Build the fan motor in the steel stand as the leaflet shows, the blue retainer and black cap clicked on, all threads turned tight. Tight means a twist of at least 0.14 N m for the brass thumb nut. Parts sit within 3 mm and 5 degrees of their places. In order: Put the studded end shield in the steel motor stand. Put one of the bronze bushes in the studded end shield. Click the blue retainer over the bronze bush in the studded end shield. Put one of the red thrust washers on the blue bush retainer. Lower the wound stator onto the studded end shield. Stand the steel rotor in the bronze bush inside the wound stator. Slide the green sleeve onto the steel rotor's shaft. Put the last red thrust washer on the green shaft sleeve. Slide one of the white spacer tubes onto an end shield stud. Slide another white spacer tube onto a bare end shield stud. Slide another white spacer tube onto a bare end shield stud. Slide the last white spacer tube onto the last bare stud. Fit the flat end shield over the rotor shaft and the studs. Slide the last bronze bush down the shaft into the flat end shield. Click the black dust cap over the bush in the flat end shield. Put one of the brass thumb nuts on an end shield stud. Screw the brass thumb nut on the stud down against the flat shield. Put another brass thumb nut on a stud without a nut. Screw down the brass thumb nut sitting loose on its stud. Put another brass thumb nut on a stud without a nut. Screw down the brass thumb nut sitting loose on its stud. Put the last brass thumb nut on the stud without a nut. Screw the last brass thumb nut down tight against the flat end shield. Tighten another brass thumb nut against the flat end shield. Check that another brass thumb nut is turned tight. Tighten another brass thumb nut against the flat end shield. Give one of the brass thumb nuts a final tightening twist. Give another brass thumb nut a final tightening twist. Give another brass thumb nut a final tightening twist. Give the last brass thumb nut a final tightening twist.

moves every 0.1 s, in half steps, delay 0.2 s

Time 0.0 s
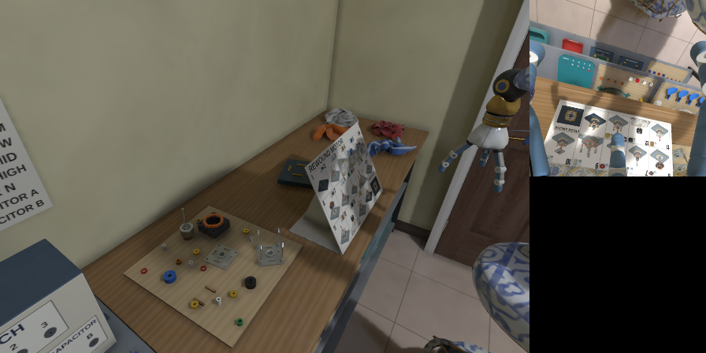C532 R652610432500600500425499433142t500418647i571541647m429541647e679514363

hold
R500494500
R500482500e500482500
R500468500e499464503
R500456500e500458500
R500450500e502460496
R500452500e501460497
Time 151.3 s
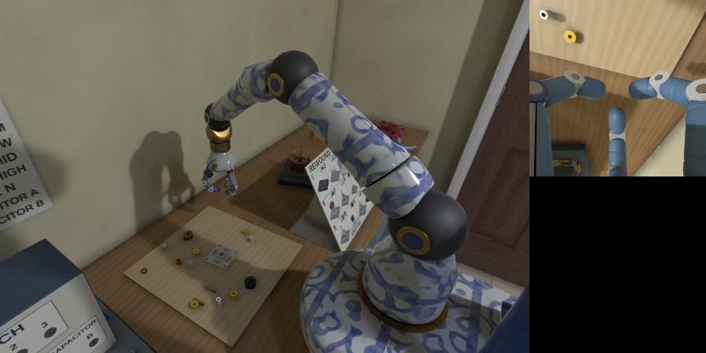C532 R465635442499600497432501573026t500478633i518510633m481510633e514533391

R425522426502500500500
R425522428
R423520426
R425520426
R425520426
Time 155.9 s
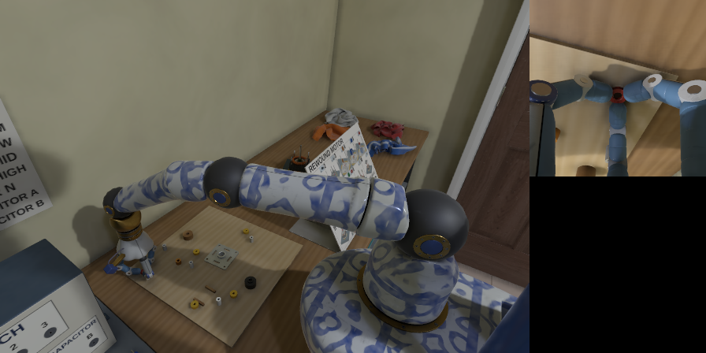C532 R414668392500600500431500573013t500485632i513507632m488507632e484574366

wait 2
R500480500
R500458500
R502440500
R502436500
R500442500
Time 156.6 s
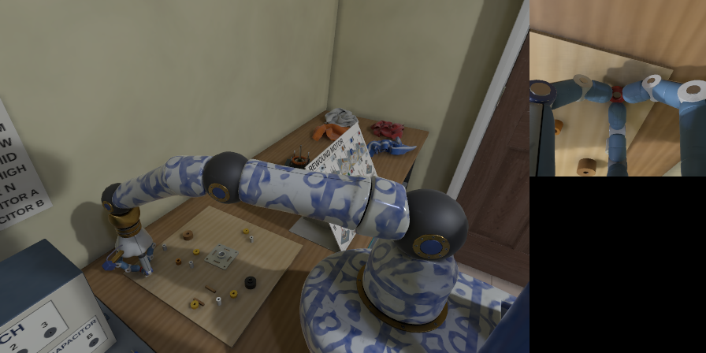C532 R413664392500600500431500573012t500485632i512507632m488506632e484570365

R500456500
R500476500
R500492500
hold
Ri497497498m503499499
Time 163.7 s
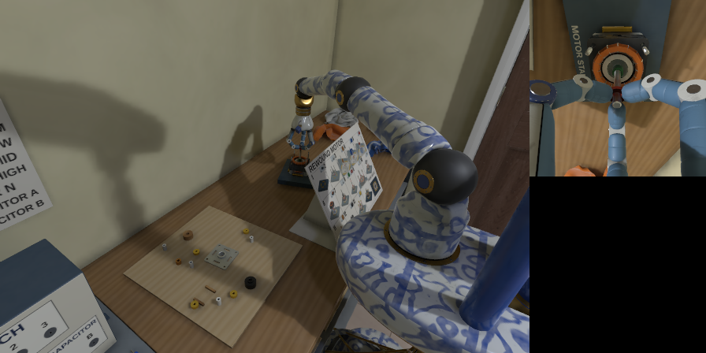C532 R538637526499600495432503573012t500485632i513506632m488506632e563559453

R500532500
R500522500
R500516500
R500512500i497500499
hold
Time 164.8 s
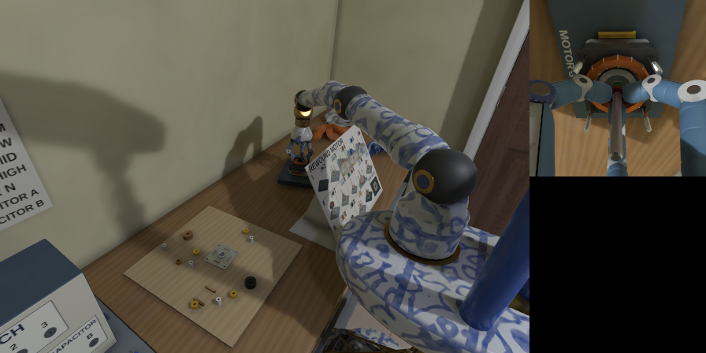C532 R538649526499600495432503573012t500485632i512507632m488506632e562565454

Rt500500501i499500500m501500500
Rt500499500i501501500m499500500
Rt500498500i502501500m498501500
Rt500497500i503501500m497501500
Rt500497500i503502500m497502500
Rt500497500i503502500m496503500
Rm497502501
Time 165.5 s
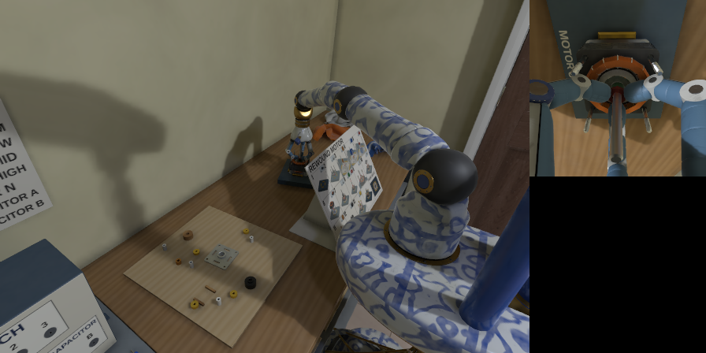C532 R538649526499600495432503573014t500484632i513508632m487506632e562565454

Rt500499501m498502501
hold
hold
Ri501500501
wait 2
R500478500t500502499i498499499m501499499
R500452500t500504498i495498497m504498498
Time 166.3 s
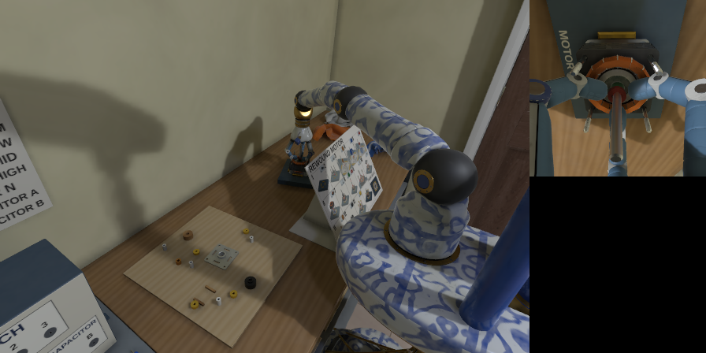C532 R538649526499600495432503573023t500480633i517510633m483510632e562565454

R500428498t500501499i498499499m501499499
R498418493t500499501i500500501m500500501
R484434465
R470462435500500500500i501501501
R463486415
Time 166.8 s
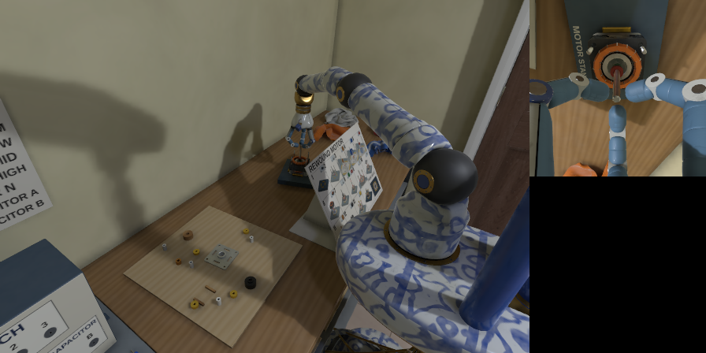C532 R538635525499600495432502573019t500482632i515508632m485509631e563556452

R459506406500500500500
R457516405
R457518405
R457516405500500498500
R455516405
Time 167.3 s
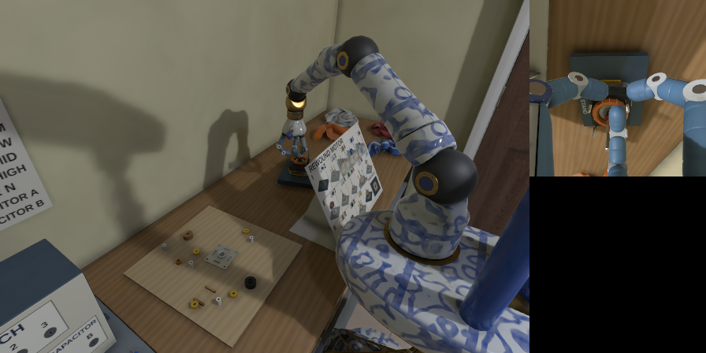C532 R526633500498600497432501573021t500481633i516509633m484509633e557532438

R455516405500500500500
R457516405
R457516405
R457516405500498500500
R457516405
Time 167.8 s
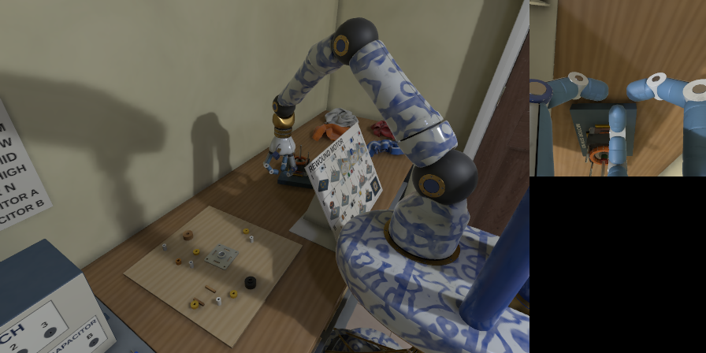C532 R514638473499600498432501573021t500481633i516509633m484509633e550522425

R455516405500500500500
R457518405
R455516405500500498500
R457516407
R457518405500500500500
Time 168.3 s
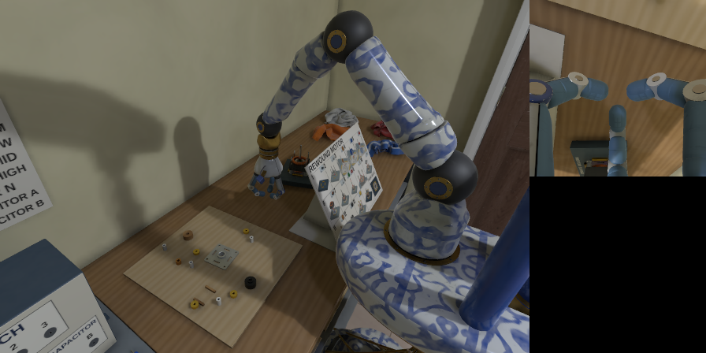C532 R502642447499600499432501573021t500481633i516509633m484509633e542518412

R458522408
R463530415502500500500
R474546446
R489560477
R498556493
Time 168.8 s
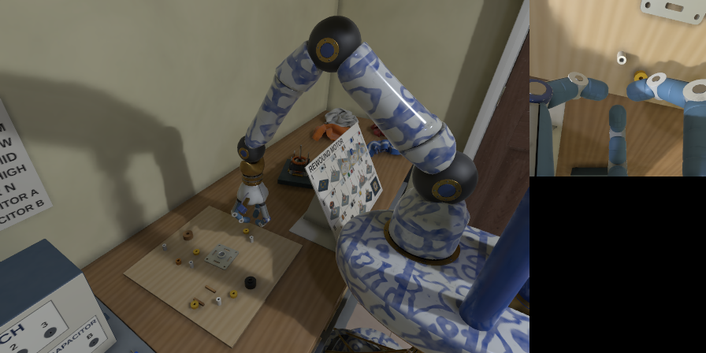C532 R491650422500600501431500573021t500481633i516509633m484509633e533520399

R499540498
R500520500
hold
R502500500
hold
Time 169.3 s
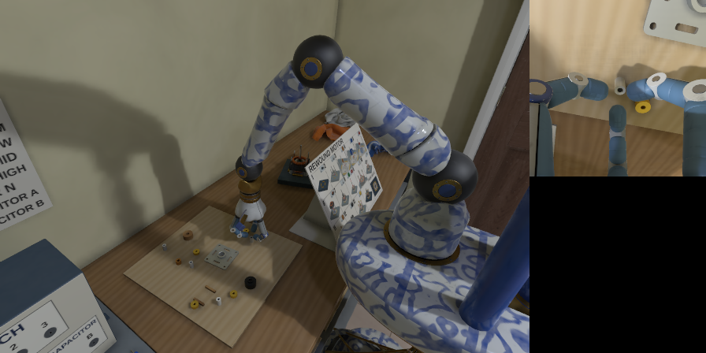C532 R490661421500600500432500573021t500481633i516509633m484509633e526528400

R500502500
R498512501
R498522501
R500522502
R500516502
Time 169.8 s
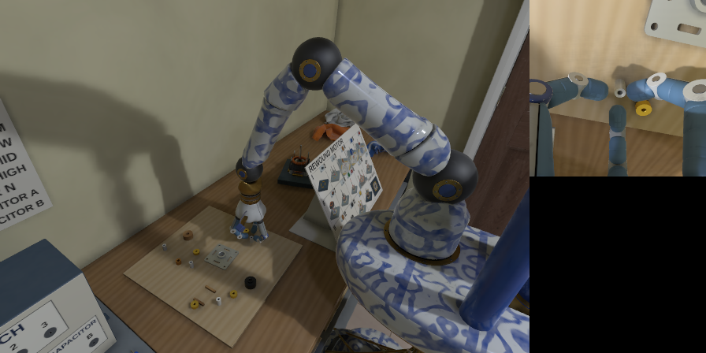C532 R490663421500600500432500573021t500481633i516509633m484509633e526529400

R500510500
R500506500
hold
hold
hold
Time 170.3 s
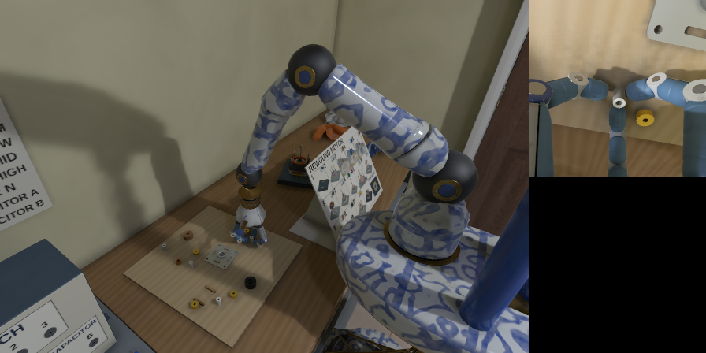C532 R490666421500600500432500573021t500481633i516509633m484509633e524532401

Rt500505500i496497500m504498500
hold
Rt500505500i496497500m504498500
Rt500505500i495498500m504497500
Rt500504500i495498500m504497500
Rt500500499i499500500m501500500
Rt500501498i497498497m503499497
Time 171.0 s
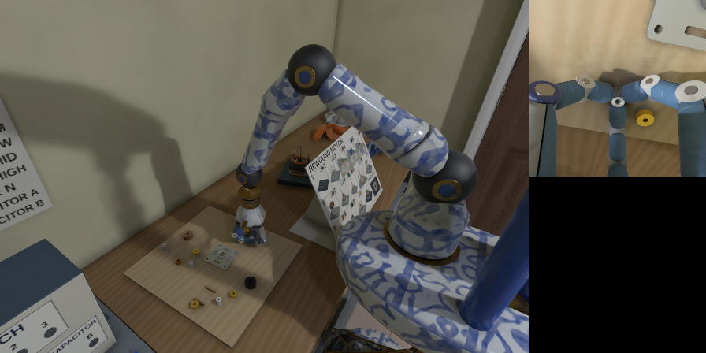C532 R490666421500600500432500573009t500488633i511506633m489506633e524532401

Rt500504497i495496495m506497495
Rt500505496i493496494m507496494
Rt500505497
R500500500m506497496
Rt500504498
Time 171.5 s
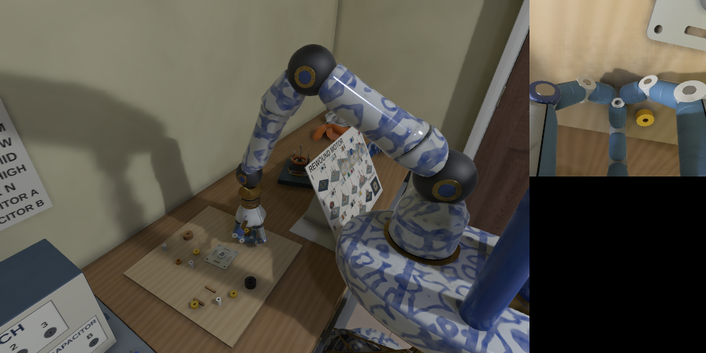C532 R490666421500600500432500573007t500489632i510505632m490506632e524532401

hold
hold
R500478500
R502452500500502500500
R503428503500504500500
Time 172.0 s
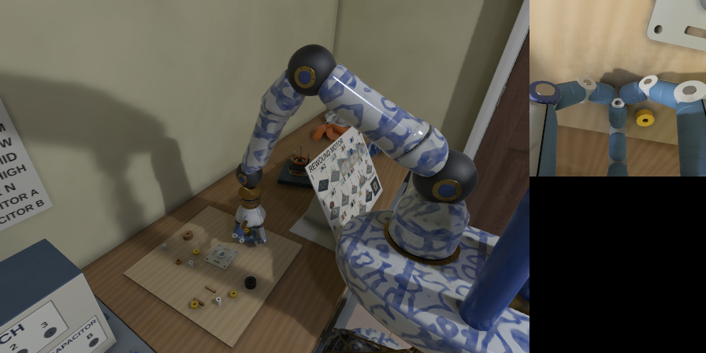C532 R490666421500600500432500573007t500489632i510505632m490506632e524532401

R506412510498504500500e538444478
R513408524498506500500e545446484
R523410541500506500500e552450496
R535426560500506498500
R544446574500506498500
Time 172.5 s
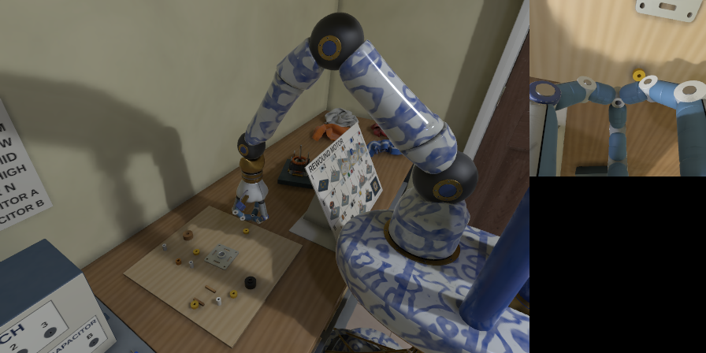C532 R492644425499600500435499576007t500489632i510505632m490506632e534518397

R549466586500506498500
R552482591499506498500
R552494591499506498500
R554500593500506500500
R554500593502506500500
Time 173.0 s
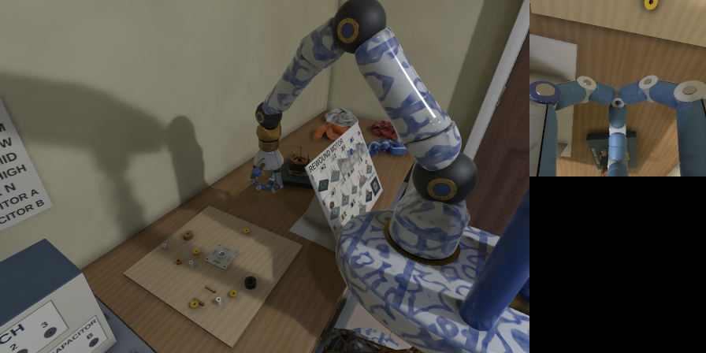C532 R503633444500600500438500579007t500489632i510505632m490506632e545512404

R554500593502508500500
R554500593500508500500
R552500591500506498500
R552500591502506499500
R554500593502506500500
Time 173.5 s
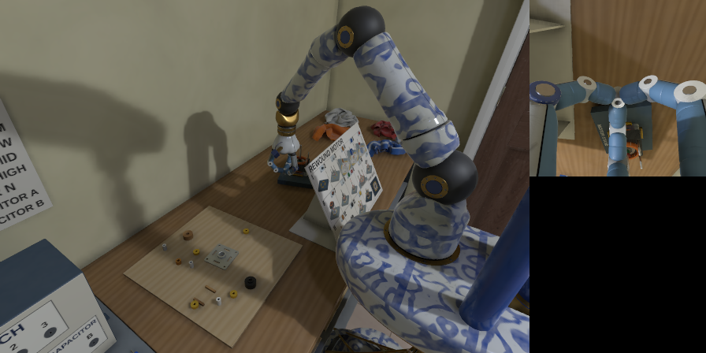C532 R518633470500600499444500583007t500489632i510505632m490506632e550516418

R554500593502506500500
R554500591502506500500
R552500591500506500500
R551500588500506500500
R543506576502506500500
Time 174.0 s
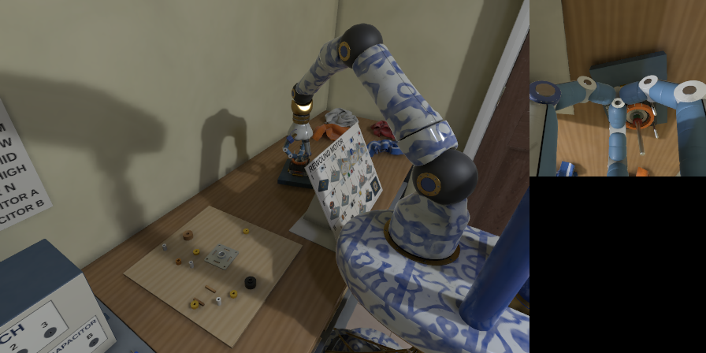C532 R533633496500600500449500586007t500489632i510505632m490506632e556525432

R535514560
R522524536502502500500
R509530514
R501520502
hold
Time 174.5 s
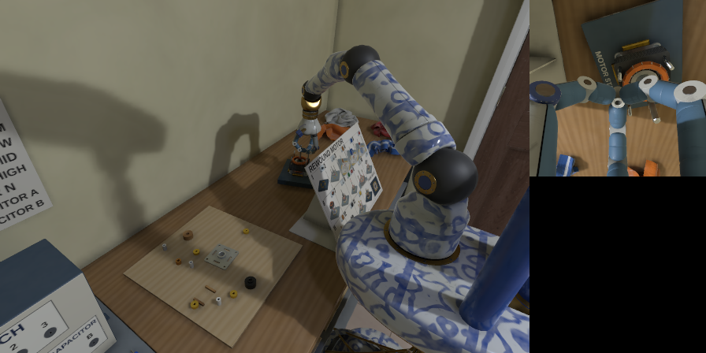C532 R544637515500600499452501588007t500489632i510505632m490506632e561538444

hold
hold
R498504501
R497508503
R498512501
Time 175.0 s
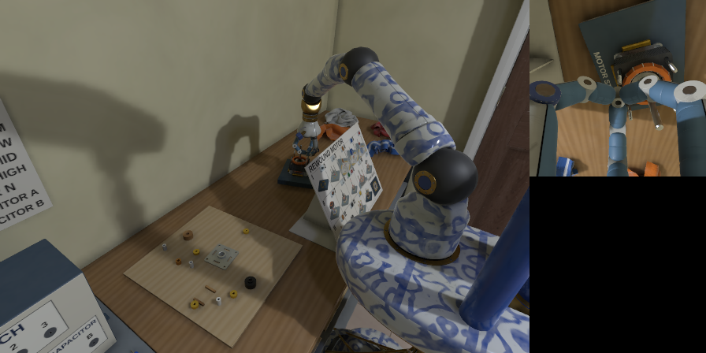C532 R543639515500600500452500588007t500489632i510505632m490506632e561539444

R500512500
R500510500
R500510500
R500510500
R500510500
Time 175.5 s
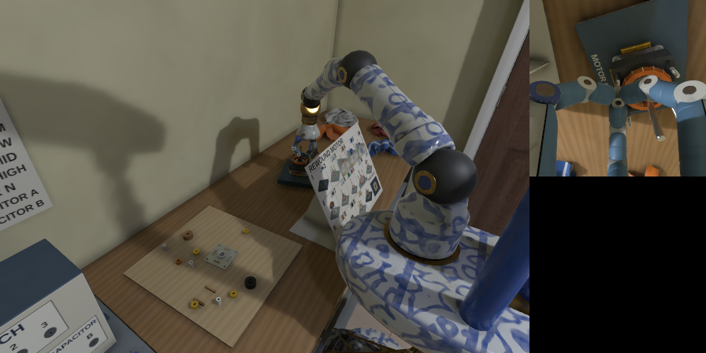C532 R543641515500600500452500588007t500489632i510505632m490506632e560541445

R500512500
R500516500
R500522500
R500526500
R500522500
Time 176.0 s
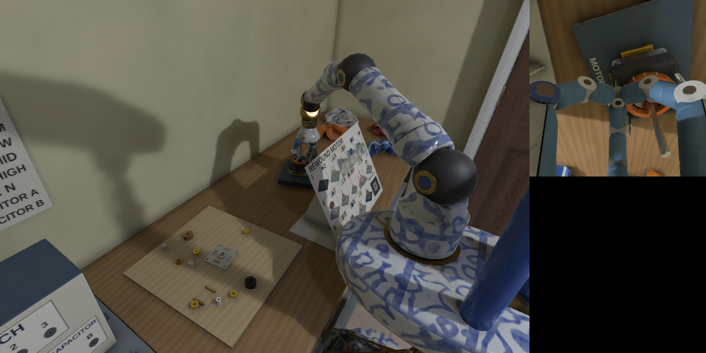C532 R543645515500600500452500588007t500489632i510505632m490506632e560543446

R500516500
R500510500
hold
hold
R500500500
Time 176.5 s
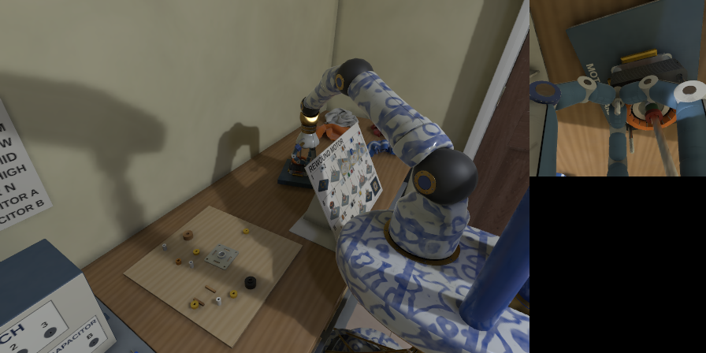C532 R543651515500600500452500588007t500489632i510505632m490506632e560546447

hold
Ri493498496m506496497
Rt500503498i495498497m504497497
Rt500501499i498499499m502499499
Rt500499500i501500500m500501500
Rt500499500i501500500m499501500
Rt500498500i502501500m498501500
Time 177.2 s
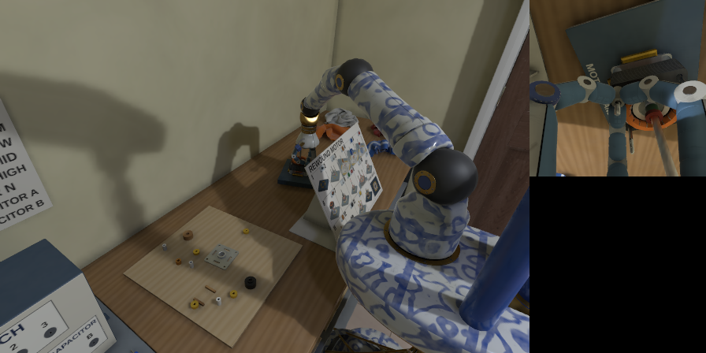C532 R543651515500600500452500588008t500488632i510506632m489506632e560546447

Rt500498499i502501499m498501499
Rt500497500i503502500m498501500
hold
Rt500498501
Rm499501500
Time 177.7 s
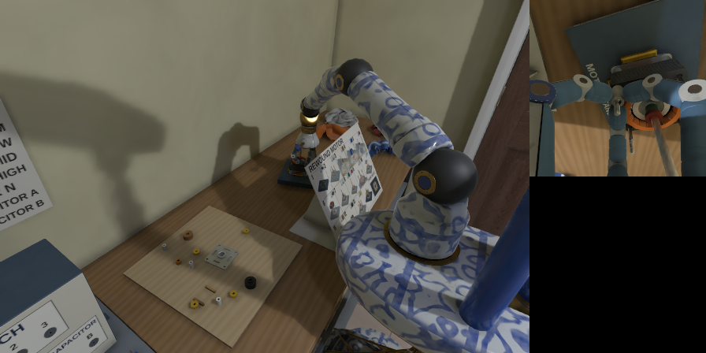C532 R543651515500600500452500588014t500485632i513507632m487507632e560546447

hold
Rm499501500
hold
R500496500t500498500i502501501m498501501
R500478500
R500454498i501501500
R497430495
R490418489
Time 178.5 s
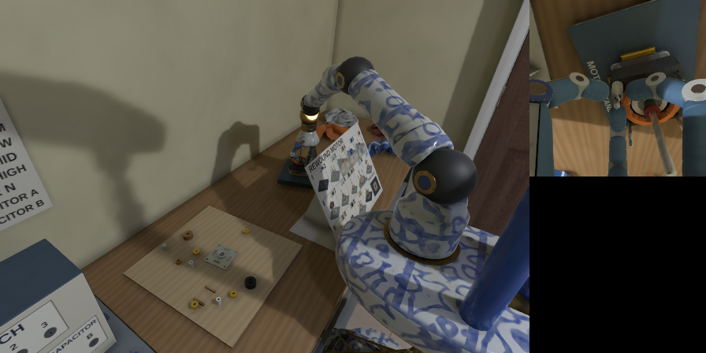C532 R543649516500600500452500588020t500482633i516508633m485509633e560545447

R474430465500496500500
R454450442500490500500
R440478426499488498500
R435502421499486498500
R435512421498484500500
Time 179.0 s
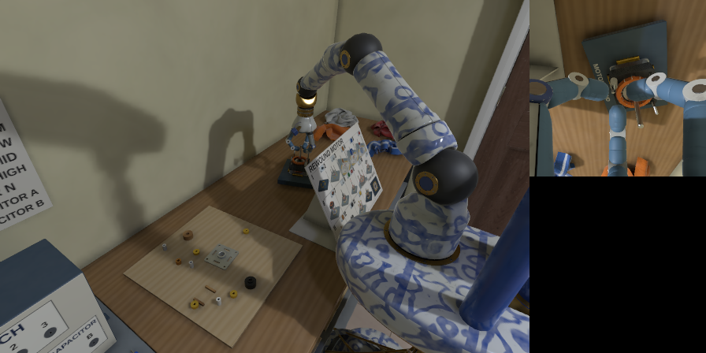C532 R535630506499600501448499585020t500481633i516509632m484509633e559531438

R435512419498484501500
R433512420500486500500
R435512421500486500500
R435512419498484500500
R435512421498486500500
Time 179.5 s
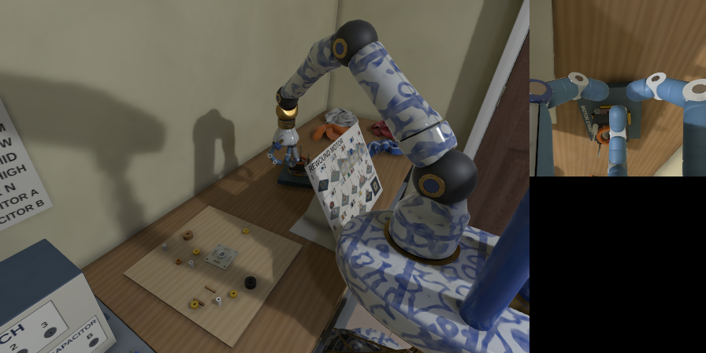C532 R517633483500600501436499577020t500481633i516509632m484509633e550523426

R433512420498486500500
R435512419500484500500
R435512419500484502500
R433512418500486502500
R435514421498486500500
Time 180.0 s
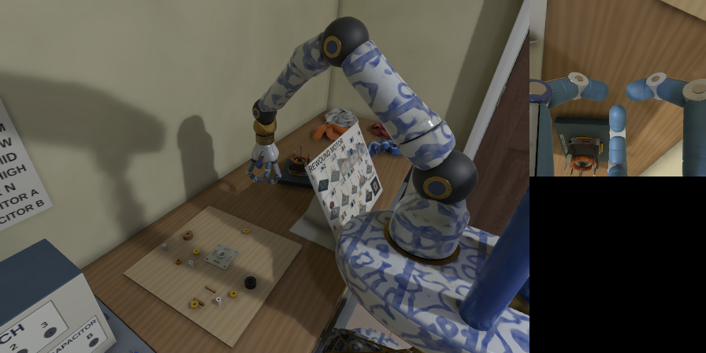C532 R499637460500600501426500567020t500481633i516509632m484509633e542521416

R435514421498484500500
R435512421500484500500
R433510418500486502500
R435512419500486502500
R435512421500486500500
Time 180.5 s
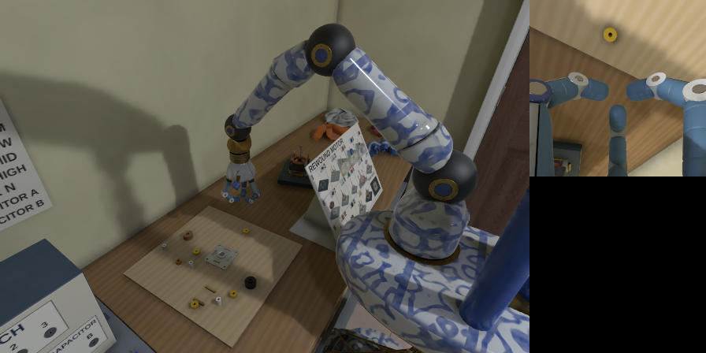C532 R481640438500600500417500555020t500481633i516509632m484509633e533523406

R435512421500484500500
R435512421500484502500
R435514419500486502500
R437514421500486500500
R437520421500486502500
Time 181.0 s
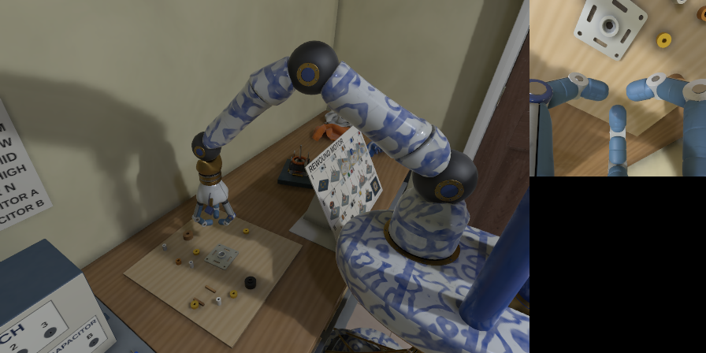C532 R462644415500600500410500543020t500481633i516509632m484509633e523529396

R441532428500486502500
R457548448500486502500
R476558472500488502500
R491550487
R499538496
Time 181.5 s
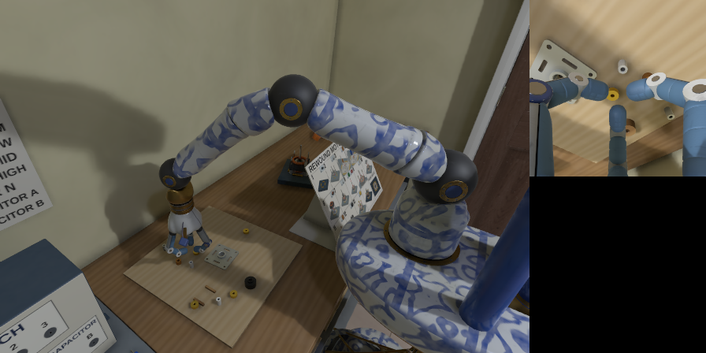C532 R448654397501600500405501531021t500481633i516509632m484509633e514542387

R500520500
R500506502
hold
hold
R502510500
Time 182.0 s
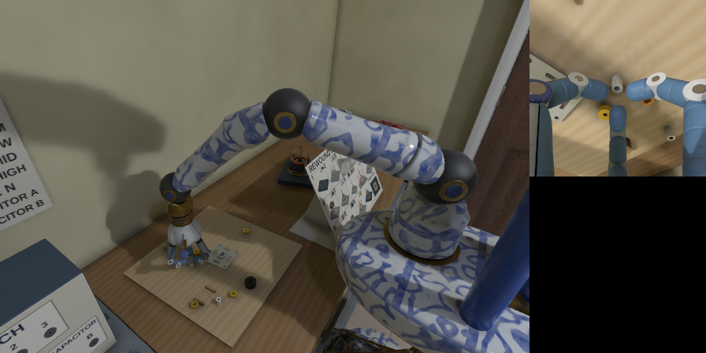C532 R447661396500600500404500529021t500481633i516509632m484509633e511548387

R504522501
R502524500
R500516500
R500510500
R500506500
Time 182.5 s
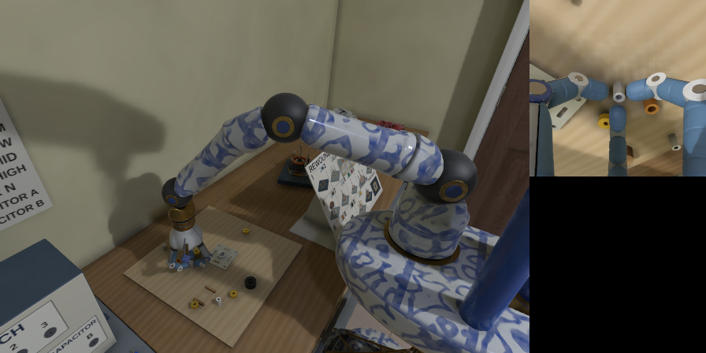C532 R447664396500600500404500529021t500481633i516509632m484509633e511551387

R500504500
hold
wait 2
Rt500505500i496498500m505497500
hold
Rt500505500i496498500
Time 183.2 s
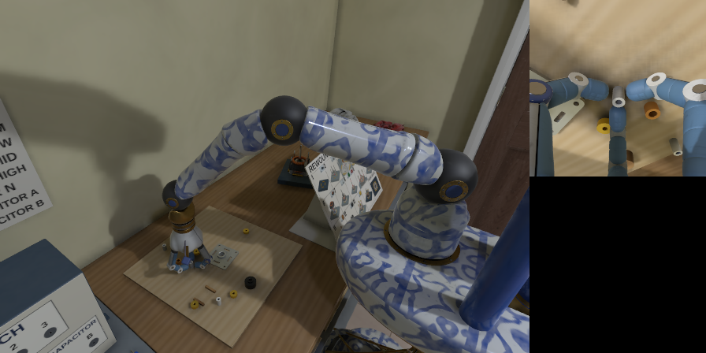C532 R447666396500600500404500529021t500481633i516509632m484509633e510552387

Rt500504500i496498500m505497499
Rt500504500i496498500m505497500
Rt500500499i500500499m501499499
Rt500501498i497498497m503498497
Rt500504496i494497495m506497494
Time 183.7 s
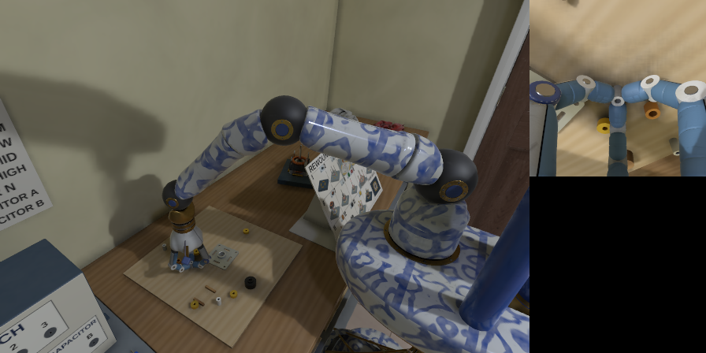C532 R447666396500600500404500529008t500488633i511506633m490506634e510552387

Ri493496495m507496494
Rt500505497m506496495
Ri495497497
Rm506496497
hold
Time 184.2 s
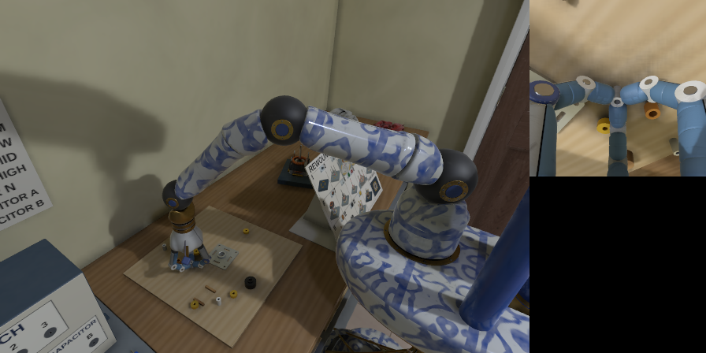C532 R447666396500600500404500529007t500488632i510506631m491506632e510552387

hold
R502476500500498500500
R502452500500496500500
R502428500500494500500
R501414502500490498500e521448491
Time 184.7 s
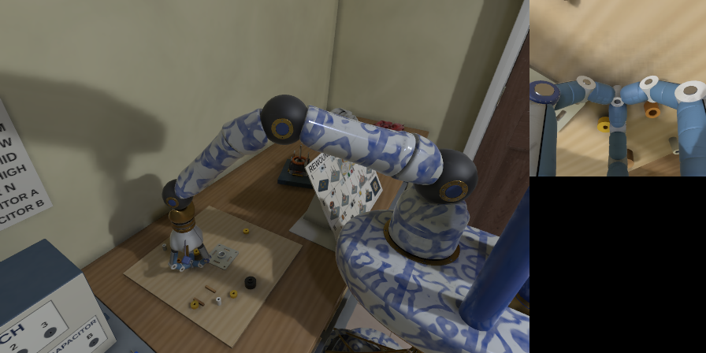C532 R447664396500600500404500529007t500488632i510506632m491505632e511550387

R508402510500488498500
R516402518500488500500
R528408538500488500500
R539424553500488498500
R550444566500490498500
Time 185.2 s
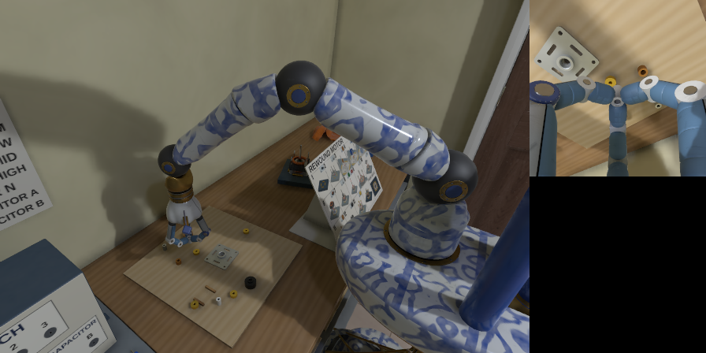C532 R449640398499600500402499520007t500488632i510506632m491505632e518534387

R557462578500490498500
R562480585500488498500
R564494583499488498500
R564498583499488498500
R564498585500488498500
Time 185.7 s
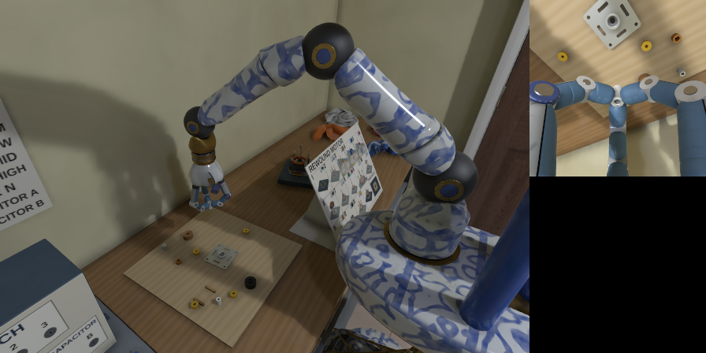C532 R463626417499600500400499509007t500488632i510506632m491505632e530521395

R564500583500488498500
R562500583500488498500
R562500583500488500500t500504498i495496497m505496495
R564500583500488500500
R564500583500490498500
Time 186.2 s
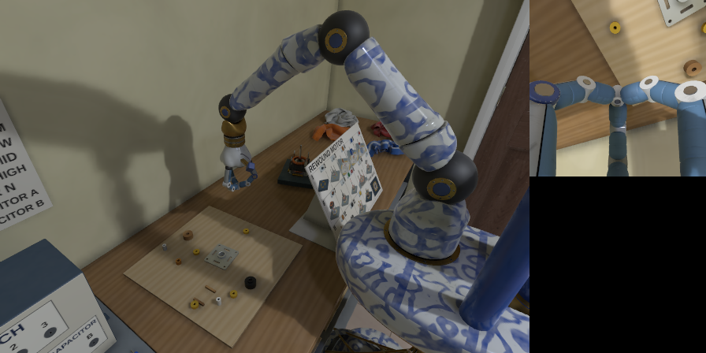C532 R481626441500600500400500497007t500488632i510506632m491505632e539518407

R564500583502490499500
R564500585502488499500
R564500585500488498500
R562500583500488500500
R565500581500488500500
